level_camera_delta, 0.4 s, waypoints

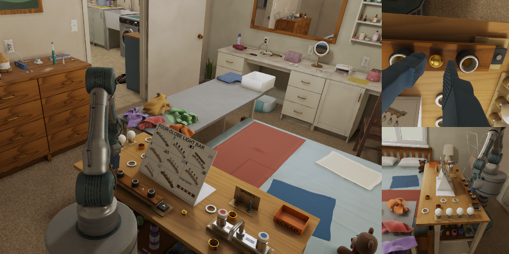R -354 971 1375, -6 99 9, -62 -10 78, 31. Base. Camera 1863, 3 46 89, 100 -7 0

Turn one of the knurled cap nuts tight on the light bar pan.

R495500488500392500500 B500500500
